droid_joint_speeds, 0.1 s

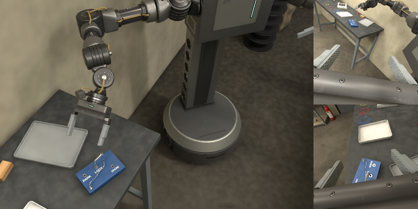R joints 67 90 -60 95 -50 -33 -61, 531 -747 204, 67 -50 -55, -62 -79 -4, 110. L joints 74 46 -40 115 -58 32 -94, 466 110 339, -7 -95 -31, -100 6 4, 110. Torso joints 702. Camera 1132 -673 1047, -61 18 -77, 29 96 0

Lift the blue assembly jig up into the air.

[-0.01, -0.61, 0.00, -0.07, -0.93, -0.80, 1.13, 0.00, 0.00, 0.00, 0.00, 0.01, 0.00, 0.00, 0.01, 0.00, 0.000]
